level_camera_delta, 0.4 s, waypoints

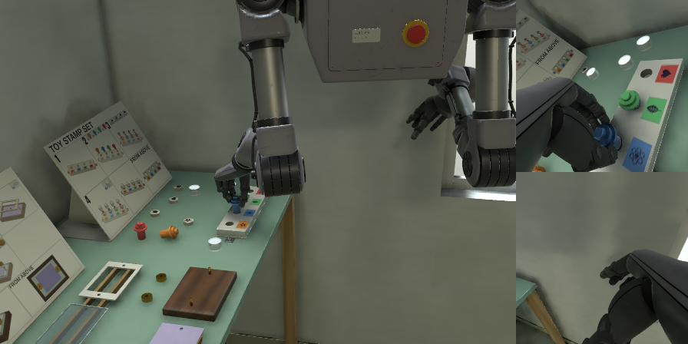R 404 527 1487, -57 82 10, 20 1 98, 96, tips 15 -12 123, 26 105 124, 5 106 125, -16 106 122, -40 102 103. L -90 698 1436, -1 100 1, 63 2 -77, 30, tips 15 -24 124, 22 -69 126, 5 -69 125, -12 -43 56, -28 -39 51. Base. Camera 759, -2 39 92, 100 4 0

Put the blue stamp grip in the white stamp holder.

R500500500 L500504500500500500485t503482496i499508498m500509497r500500500l500499500 B500500500
